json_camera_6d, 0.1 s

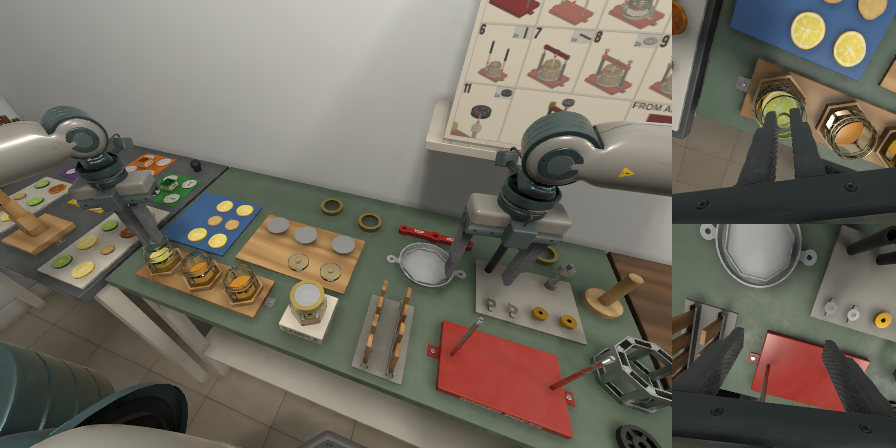R 268 91 514, 0 70 71, 98 14 -14, 93. L -428 32 633, 0 70 71, 98 -13 13, 15. Base. Head 20 45. Camera 587, 0 -71 -71
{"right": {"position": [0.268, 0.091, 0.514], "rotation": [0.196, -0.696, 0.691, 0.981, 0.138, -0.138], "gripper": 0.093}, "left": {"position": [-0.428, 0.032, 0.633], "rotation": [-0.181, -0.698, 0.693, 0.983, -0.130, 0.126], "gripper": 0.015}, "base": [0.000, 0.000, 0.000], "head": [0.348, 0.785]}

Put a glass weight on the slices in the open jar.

{"right": {"position": [0.268, 0.091, 0.514], "rotation": [0.195, -0.696, 0.691, 0.981, 0.139, -0.138], "gripper": 0.093}, "left": {"position": [-0.434, 0.038, 0.638], "rotation": [-0.182, -0.697, 0.693, 0.983, -0.127, 0.131], "gripper": 0.010}, "base": [0.000, 0.000, 0.000], "head": [0.347, 0.785]}
